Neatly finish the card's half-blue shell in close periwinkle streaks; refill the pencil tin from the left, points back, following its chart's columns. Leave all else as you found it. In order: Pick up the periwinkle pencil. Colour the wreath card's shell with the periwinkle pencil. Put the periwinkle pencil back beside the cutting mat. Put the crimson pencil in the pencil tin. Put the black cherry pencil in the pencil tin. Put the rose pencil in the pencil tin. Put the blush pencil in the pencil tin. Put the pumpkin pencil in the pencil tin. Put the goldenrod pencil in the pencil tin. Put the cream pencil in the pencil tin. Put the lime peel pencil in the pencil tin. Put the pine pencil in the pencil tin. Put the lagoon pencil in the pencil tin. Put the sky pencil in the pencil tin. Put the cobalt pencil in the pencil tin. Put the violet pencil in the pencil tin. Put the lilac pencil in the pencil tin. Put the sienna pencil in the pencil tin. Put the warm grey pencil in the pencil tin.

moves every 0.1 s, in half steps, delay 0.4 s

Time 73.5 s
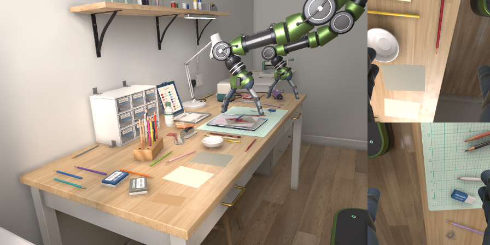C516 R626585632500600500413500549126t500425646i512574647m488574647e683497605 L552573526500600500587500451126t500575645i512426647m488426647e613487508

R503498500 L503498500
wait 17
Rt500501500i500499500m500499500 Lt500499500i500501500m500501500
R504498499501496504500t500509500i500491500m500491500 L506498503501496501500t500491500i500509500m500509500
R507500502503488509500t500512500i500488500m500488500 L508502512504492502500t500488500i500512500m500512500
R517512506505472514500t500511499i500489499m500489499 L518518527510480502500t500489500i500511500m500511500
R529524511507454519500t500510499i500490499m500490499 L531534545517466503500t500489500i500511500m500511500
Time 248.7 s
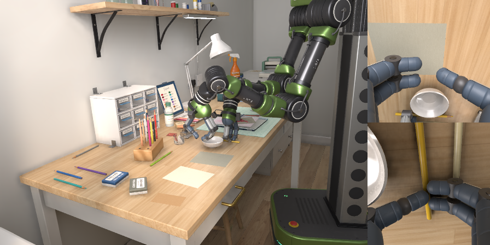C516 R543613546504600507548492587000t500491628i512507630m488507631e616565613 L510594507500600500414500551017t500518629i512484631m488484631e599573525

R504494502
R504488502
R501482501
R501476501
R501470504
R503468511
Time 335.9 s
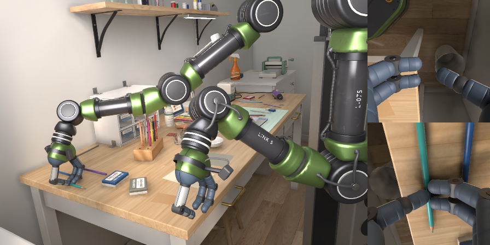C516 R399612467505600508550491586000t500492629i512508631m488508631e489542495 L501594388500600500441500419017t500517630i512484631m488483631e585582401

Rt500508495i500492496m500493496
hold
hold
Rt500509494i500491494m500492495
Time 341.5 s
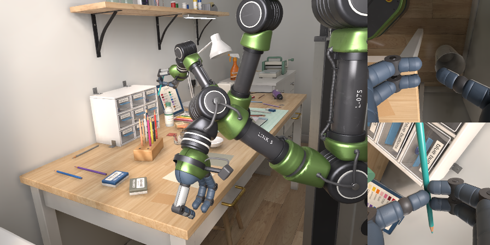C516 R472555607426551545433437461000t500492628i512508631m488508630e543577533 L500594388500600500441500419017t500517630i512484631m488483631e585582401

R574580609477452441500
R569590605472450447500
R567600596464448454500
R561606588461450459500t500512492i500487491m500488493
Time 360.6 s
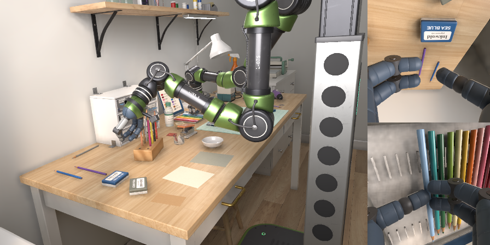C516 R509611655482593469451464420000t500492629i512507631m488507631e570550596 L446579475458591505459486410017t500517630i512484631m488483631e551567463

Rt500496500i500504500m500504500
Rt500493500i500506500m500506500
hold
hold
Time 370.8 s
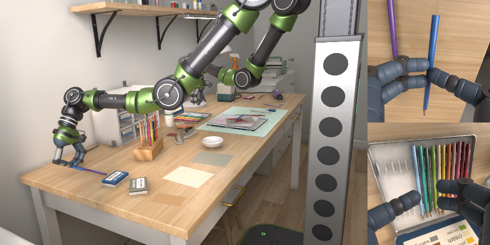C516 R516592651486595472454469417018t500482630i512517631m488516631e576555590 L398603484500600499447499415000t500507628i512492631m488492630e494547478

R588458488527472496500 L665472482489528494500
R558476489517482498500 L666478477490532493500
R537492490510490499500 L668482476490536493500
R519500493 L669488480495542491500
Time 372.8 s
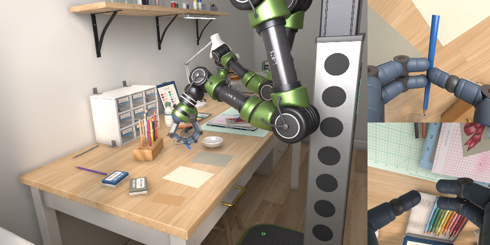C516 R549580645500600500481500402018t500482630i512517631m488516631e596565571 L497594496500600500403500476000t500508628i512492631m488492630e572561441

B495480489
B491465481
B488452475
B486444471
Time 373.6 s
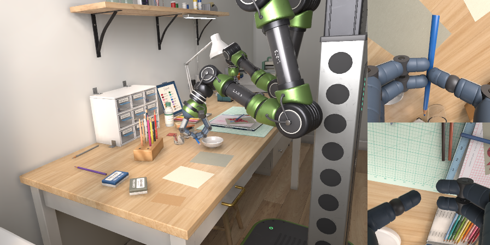C516 R573580662500600500474500403018t500482630i512517631m488516631e615565584 L511594517500600501401500483000t500508628i512492631m488492630e582561456

B493471483
B496485491
B501491495
B505485491
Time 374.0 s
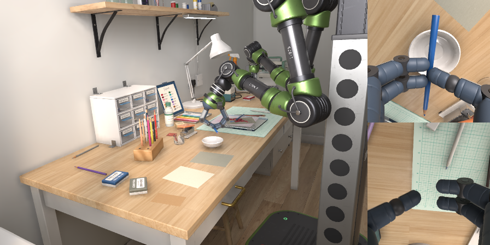C516 R604580679499600500466500406018t500482630i512517631m488516631e638565598 L529594540500600500400500491000t500508628i512492631m488492630e595561473

B509470482
B511455474
B513445469
B514441467
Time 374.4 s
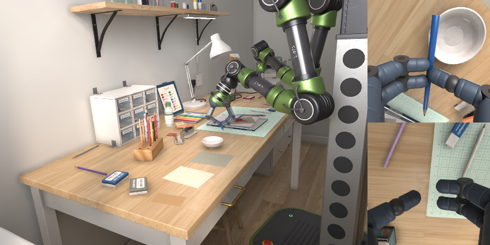C516 R611579683500600501464501407018t500482630i512517631m488516631e644565602 L533594545500600501400501494000t500508628i512492631m488492630e598561479

B514442467
L497500491500500500500 B513448470
B511459476
L497500494 B508472483
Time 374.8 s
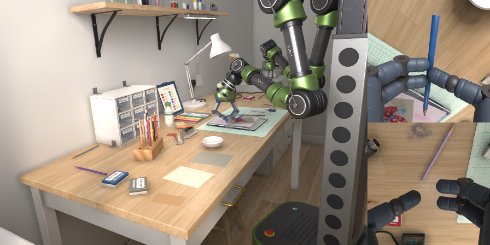C516 R635581705500600500456500410018t500482630i512517631m488516631e660565620 L546594574500600500400500502000t500508628i512492631m488492630e604562501

B503487492
hold
hold
hold
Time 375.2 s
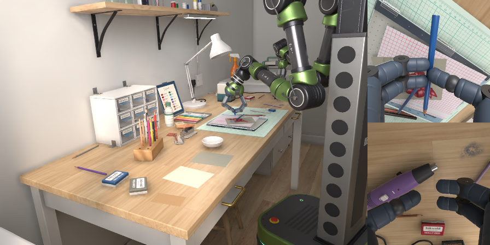C516 R656580721499600500449499414018t500482630i512517631m488516631e676565635 L558594597500600500400500510000t500508628i512492631m488492630e611561520

hold
hold
hold
hold
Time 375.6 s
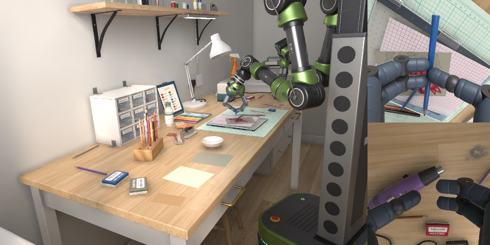C516 R656579720500600500449500414018t500482630i512517631m488516631e676565635 L557594596500600500400500510000t500508628i512492631m488492630e611561520

hold
hold
hold
hold
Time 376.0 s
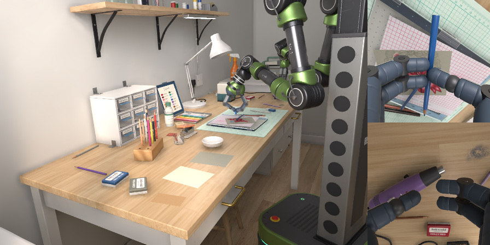C516 R657580721500600500449500414018t500482630i512517631m488516631e676565635 L558594598500600500400500510000t500508628i512492631m488492630e611562521

L500492500
L496486504
L481488518
L462500536
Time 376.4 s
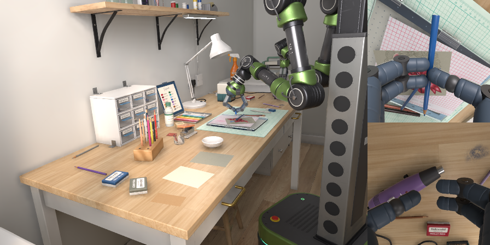C516 R657580721500600500449500414018t500482630i512517631m488516631e676565635 L558594597500600500400500510000t500508628i512492631m488492630e611561521

L432514559500498500500
L408526577500496500500
L387530593499484501500
L380530603499472501500
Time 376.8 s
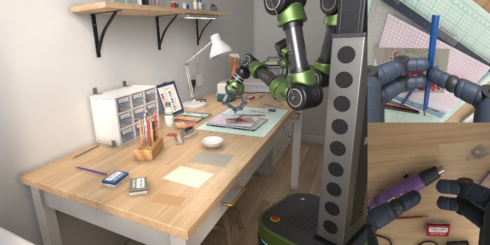C516 R657580721500600500449500414018t500482630i512517631m488516631e676565635 L555592600500600500400500510000t500508628i512492631m488492630e609563525

L377526609497456503500
L383522612497446503500
L390518610496436507500
L401514611494430508500
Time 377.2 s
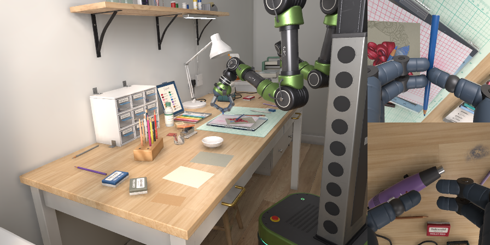C516 R657580721500600500449500414018t500482630i512517631m488516631e676565635 L538597614500600499400500503000t500508628i512492631m488492630e600567545

L417512610494424508500
L432510609494420511500
L452508601494420511500
L471508588494426511500
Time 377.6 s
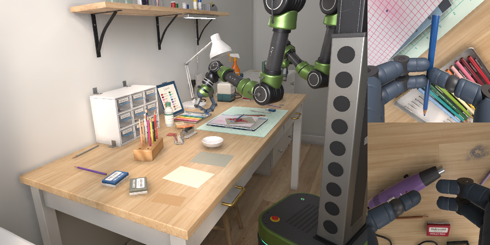C516 R657580721500600500449500414018t500482630i512517631m488516631e676565635 L519601633499600496405498469000t500508628i512492631m488492630e583563570

L493508571496436510500
L504510551497448508500
L511512531498464507500
L511514517500478503500
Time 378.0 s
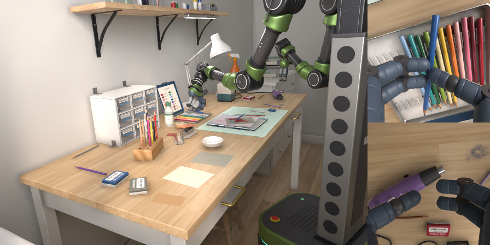C516 R657580721500600500449500414018t500482630i512517631m488516631e676565635 L510603650496600492428492431000t500508628i512492631m488492630e570551593

hold
hold
L501500499
hold
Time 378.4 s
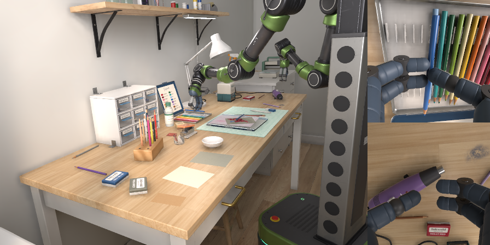C516 R657580721500600500449500414018t500482630i512517631m488516631e676565635 L510605657495599489447487416000t500508628i512492631m488492630e566542604

hold
L503508497t500488493i500512492m500512491
L502516496
L502522496501502501500
L500522497
L500518497
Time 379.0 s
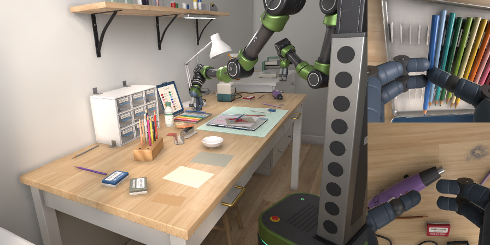C516 R657580721500600500449500414018t500482630i512517631m488516631e676565635 L511606658495599489449488415000t500508628i512492631m488492630e565541604

L501514499500500500500
L501508499
Lt500491494i500509495m500504498
L500502497t500498498i500504498m500497502
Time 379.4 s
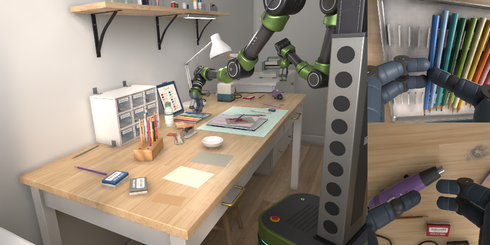C516 R657580721500600500449500414018t500482630i512517631m488516631e676565635 L511610657495599489448488415000t500508629i512492631m488492630e566542604

Lt500502501i500500499m500494504
Lt500503500i500498499m500493503
Lt500505501i500497500m500492503
Lt500505500i500495500m500492502
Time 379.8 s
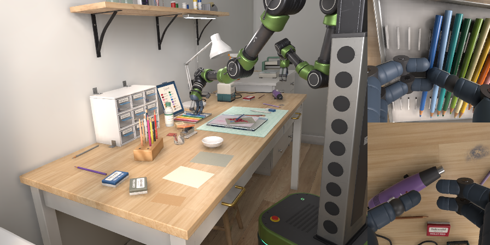C516 R657580721500600500449500414018t500482630i512517631m488516631e676565635 L511611658494599489448488415000t500507629i512492631m488498626e565541605

Lt500505500i500495500m500491502
Lm500490503
Lm500494502
Lt500502501m500499501
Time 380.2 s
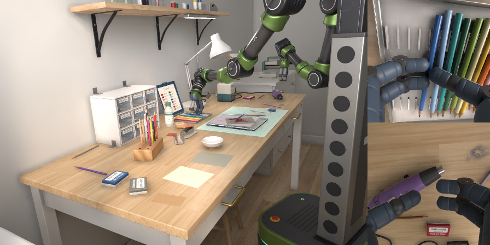C516 R657580721500600500449500414018t500482630i512517631m488516631e676565635 L511611657494599489448488415002t500511629i512490630m488493628e565541605

Lt500502501m500502500
Lt500503501
hold
hold
